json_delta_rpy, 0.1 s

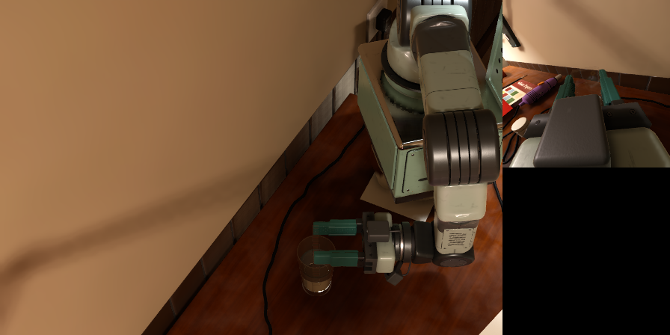R 264 225 143, 97 -23 2, -23 -97 0, 48. Camera 454 973 1371, -7 -61 -79, -98 20 -7

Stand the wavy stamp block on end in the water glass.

{"arm": {"position": {"x": 0.1, "y": -0.5, "z": -1.0}, "grip": 0.41}}
